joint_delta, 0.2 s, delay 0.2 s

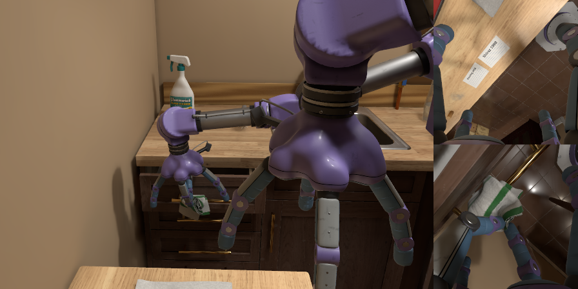R joints 62 -6 21 28 -110 -55, 739 -209 823, -12 -9 -99, -11 99 -8, 0, tips 0 -14 177, 115 0 177, 3 6 180, -116 0 177. L joints -5 133 120 -75 77 -88, 444 405 1149, 0 0 -100, 0 -100 0, 195, tips 0 110 179, 110 0 179, 0 -110 179, -110 0 179. Camera 510 821 1456, 13 -91 -39, -99 -14 0

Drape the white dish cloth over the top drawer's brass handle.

R499499488493524490501t500525483i501500500m498458466r500500500 L500500500500500500500
